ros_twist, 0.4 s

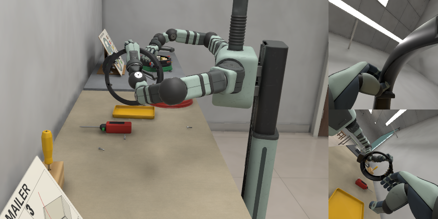R 456 -212 232, 7 56 -83, 12 82 56, 48, tips 13 9 104, 18 70 105, 3 70 105, -11 70 102. L 485 68 348, 45 -89 -3, -1 3 -100, 0, tips 13 -35 103, 17 -45 104, 3 -46 104, -10 -43 101. Base. Camera 117 1539 611, 14 -93 -33, -99 -16 5

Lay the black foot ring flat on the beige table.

right_twist: {linear: {x: 0.035, y: 0.115, z: 0.128}, angular: {x: 0.48, y: -0.06, z: 0.15}}
right_gripper: {position: 0.048}
right_thumb: {thumb_x: 0.000, thumb_y: 0.000, thumb_z: 0.000}
right_index: {index_x: 0.000, index_y: 0.000, index_z: 0.000}
right_middle: {middle_x: 0.000, middle_y: 0.000, middle_z: 0.000}
right_ring: {ring_x: 0.000, ring_y: 0.000, ring_z: 0.000}
left_twist: {linear: {x: 0.011, y: -0.065, z: -0.001}, angular: {x: -0.01, y: 0.00, z: 0.04}}
left_gripper: {position: 0.000}
left_thumb: {thumb_x: 0.000, thumb_y: 0.000, thumb_z: 0.000}
left_index: {index_x: 0.000, index_y: 0.000, index_z: 0.000}
left_middle: {middle_x: 0.000, middle_y: 0.000, middle_z: 0.000}
left_ring: {ring_x: 0.000, ring_y: 0.000, ring_z: 0.000}
cmd_vel: {linear: {x: 0.000, y: 0.000}, angular: {z: 0.000}}
